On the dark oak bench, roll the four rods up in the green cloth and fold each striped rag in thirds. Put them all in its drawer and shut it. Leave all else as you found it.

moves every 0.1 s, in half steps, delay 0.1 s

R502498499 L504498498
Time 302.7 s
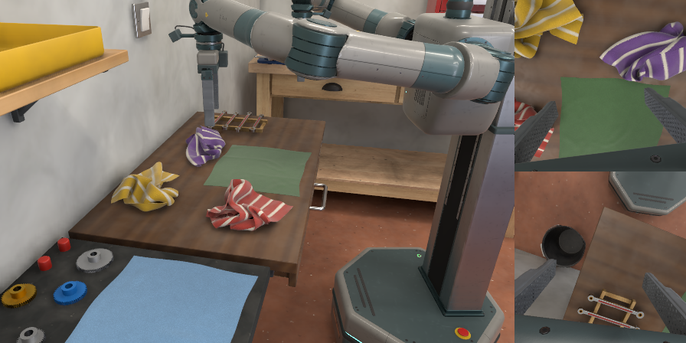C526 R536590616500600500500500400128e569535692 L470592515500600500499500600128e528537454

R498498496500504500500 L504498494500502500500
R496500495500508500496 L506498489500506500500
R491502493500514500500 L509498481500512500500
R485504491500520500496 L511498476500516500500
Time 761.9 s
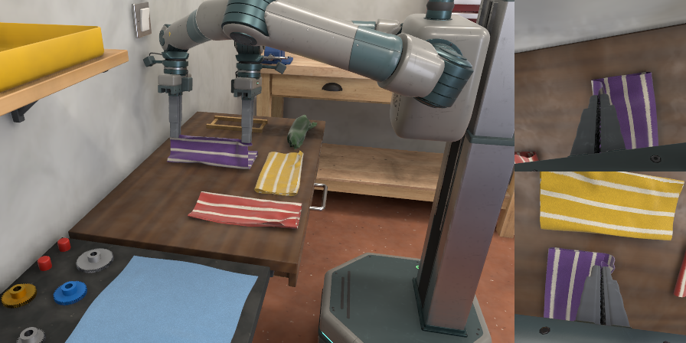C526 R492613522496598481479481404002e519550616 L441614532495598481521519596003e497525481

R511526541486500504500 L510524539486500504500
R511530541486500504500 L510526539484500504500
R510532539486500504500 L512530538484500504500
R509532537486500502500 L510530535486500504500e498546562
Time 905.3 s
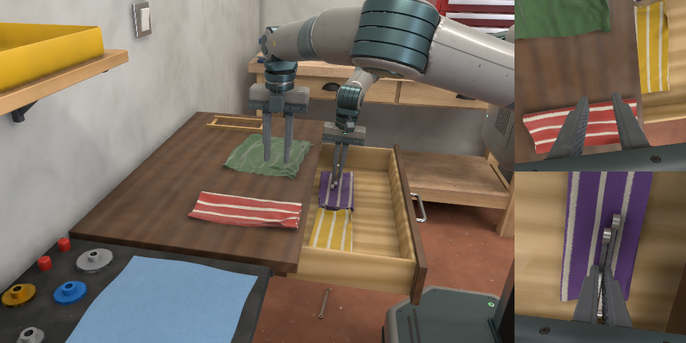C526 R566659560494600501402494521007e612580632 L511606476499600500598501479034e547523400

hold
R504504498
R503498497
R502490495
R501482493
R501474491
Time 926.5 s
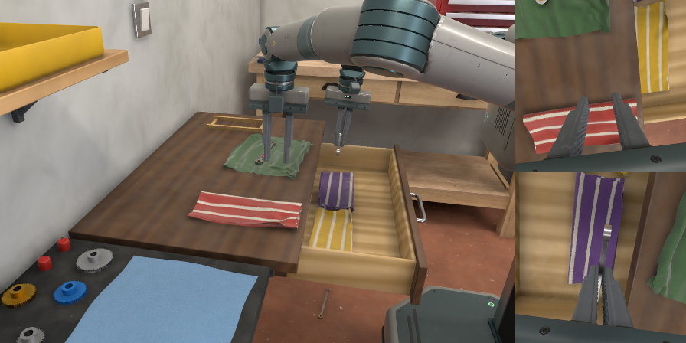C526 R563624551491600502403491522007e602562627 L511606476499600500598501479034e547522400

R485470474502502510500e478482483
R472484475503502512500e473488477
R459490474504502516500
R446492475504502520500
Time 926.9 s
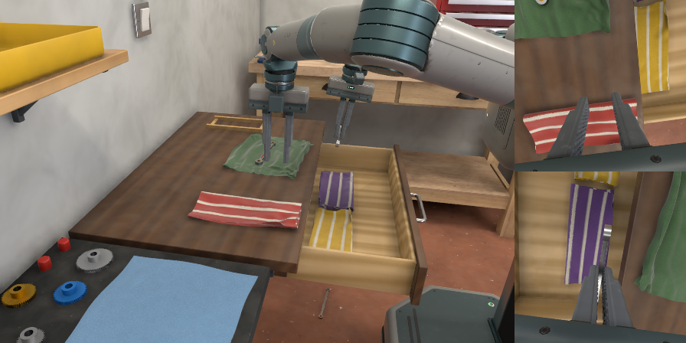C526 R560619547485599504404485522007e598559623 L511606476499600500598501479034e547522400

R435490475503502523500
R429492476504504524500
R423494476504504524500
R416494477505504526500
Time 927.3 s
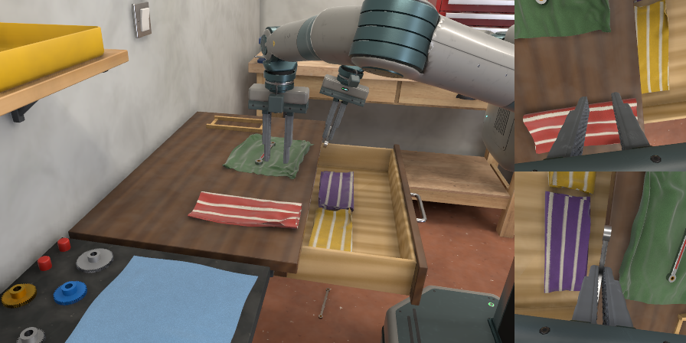C526 R551618543475597506406474523007e594559620 L511606476499600500598501479034e547523400

R415494477505504526500
R413494480503504529500
R417494483503504529500
R423494487503504529500
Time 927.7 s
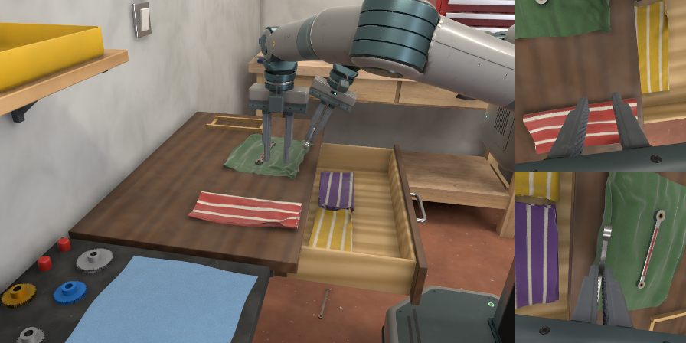C526 R535618539460591509412459525007e588560613 L511606476499600500598501479034e547523400

R428494489503504527500e481506475
R438496491504504524500 Le496504506
R448496494504502524500
R457500496504502524500
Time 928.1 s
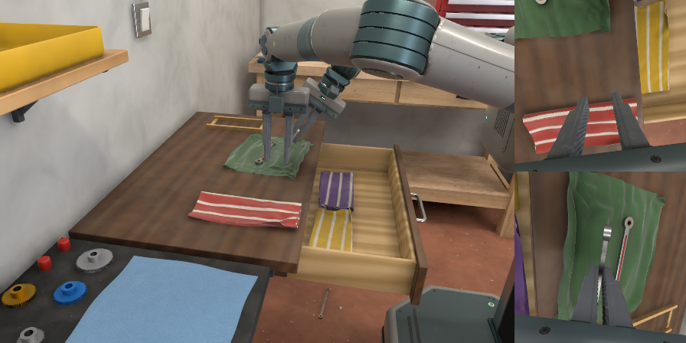C526 R524618538449585512419448526007e586561610 L511606476499600500598501479034e548523400

R466510497501502523500
R471520499501502523500
R474528500503502523500
R477532501503502523500
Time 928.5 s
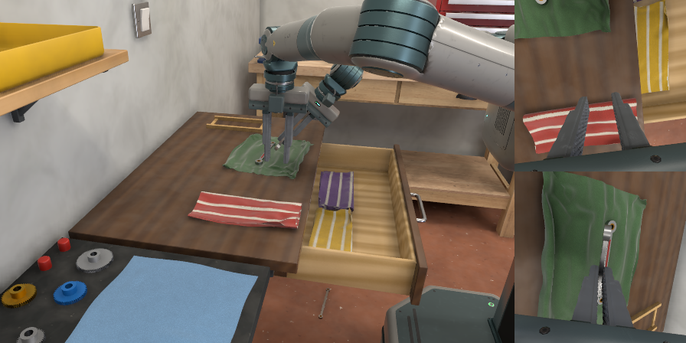C526 R516620537437576514428436526007e585565608 L511606476499600500598501479034e547522400

R480534500502502521500
R485530500501502517500
R489526500501502513500
R494514500
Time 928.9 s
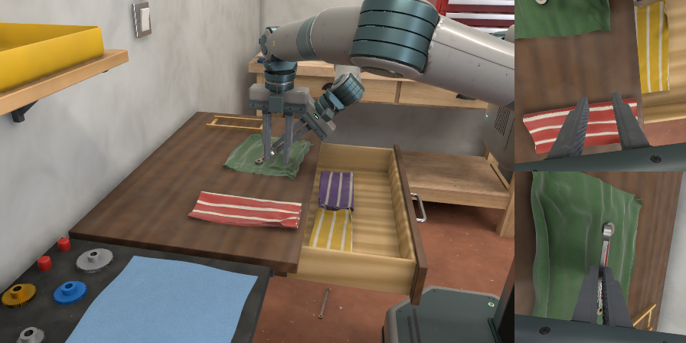C526 R513626537429569516436428526007e585571607 L511606476499600500598501479034e547522400

R498506501500500504500
R500502500501500502493
hold
hold
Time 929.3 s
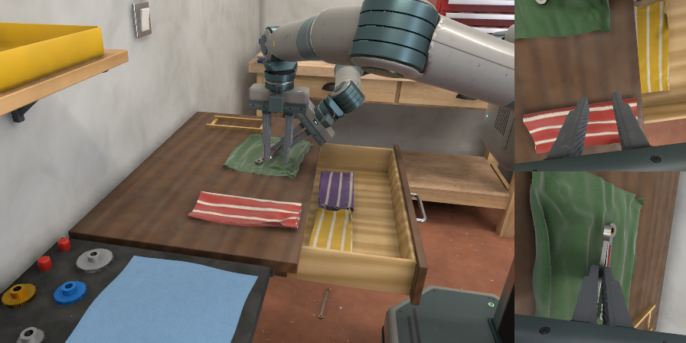C526 R512627537428567516438426526007e585572607 L511606476499600500598501479034e547522400

hold
R502498499498500501500
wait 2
R503500501
R503502501
R503504501
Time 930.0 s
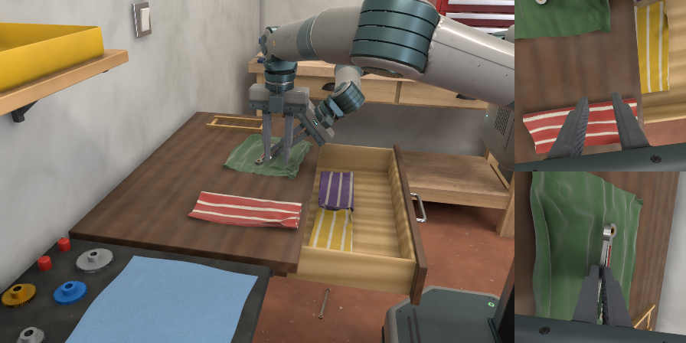C526 R512627537427567516438426526007e585573607 L511606476499600500598501479034e547522400

R503506501500500500510
R500504500498500501503
R498502501498500501508
R498498501
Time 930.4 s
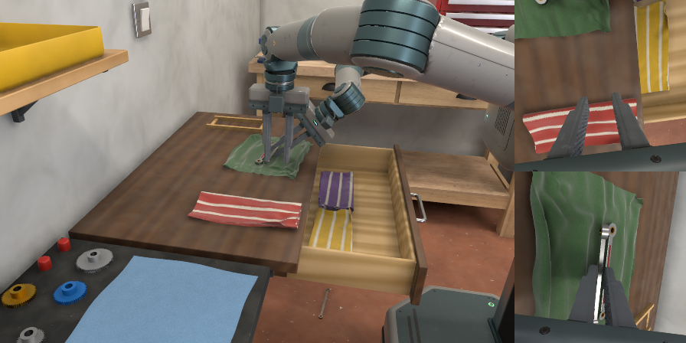C526 R512628537427566516438426525008e585573607 L511606476499600500598501479034e547523400

R498496501
R502500499498500496500
R506496500
R512494497498500496500
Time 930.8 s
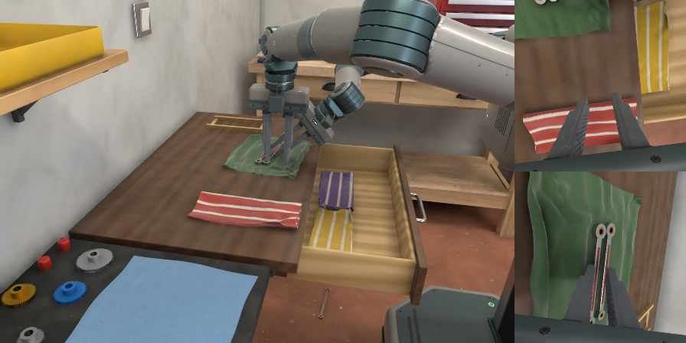C526 R512627538427566516438426525017e585573607 L511606476499600500598501479034e547523400

R518490497498500496500
R522486495498500494500
R526484494499500492500
R528482495499500492500
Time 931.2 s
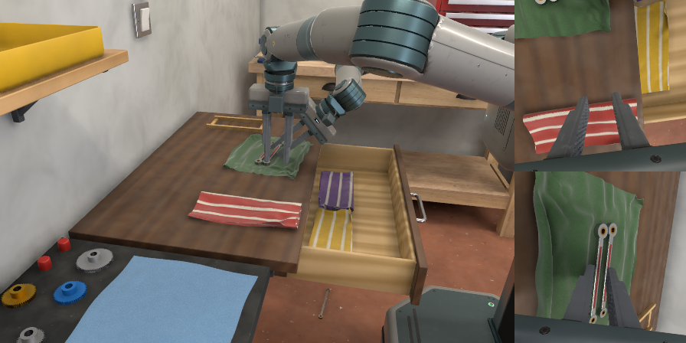C526 R514626537429569516436428526018e585571608 L511606476499600500598501479034e547522400

R530480494498500490500
R535476501496500486500
R542468506497500482506
R548460517494500474500
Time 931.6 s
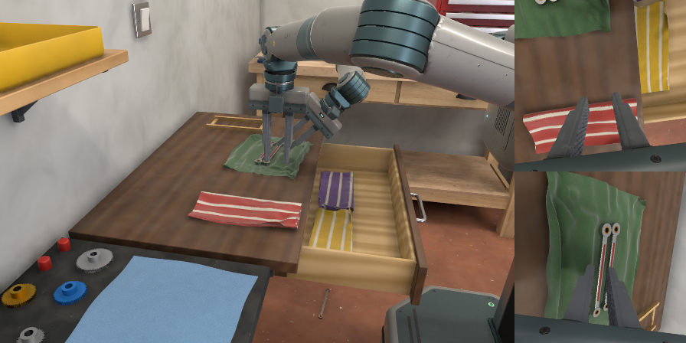C526 R519622536434573515431432527018e586568609 L511606476499600500598501479034e547522400

R553456523494500470500
R549456525494502470500
R543464521495500474500
R530476514497500482500
